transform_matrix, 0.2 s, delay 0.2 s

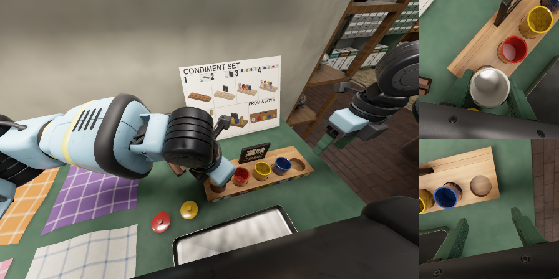R 375 -392 160, 0 -1 -100, 7 -100 1, 66. L 389 -82 116, 19 -31 -93, -85 -53 0, 50. Base. Head -12 48. Camera 206 -16 463, 65 -14 -74, -21 -98 0
right matrix: 0.997 0.073 0.002 0.375 0.073 -0.997 -0.014 -0.392 0.001 0.014 -1.000 0.160; gripper: 0.066
left matrix: 0.496 -0.846 0.194 0.389 -0.787 -0.532 -0.312 -0.082 0.367 0.002 -0.930 0.116; gripper: 0.050
base: 0.000 0.000 0.000
head: -0.209 0.840

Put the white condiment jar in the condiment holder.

right matrix: 0.997 0.073 0.003 0.375 0.073 -0.997 -0.014 -0.392 0.002 0.014 -1.000 0.160
left matrix: 0.496 -0.846 0.193 0.387 -0.786 -0.533 -0.313 -0.083 0.368 0.003 -0.930 0.090; gripper: 0.046
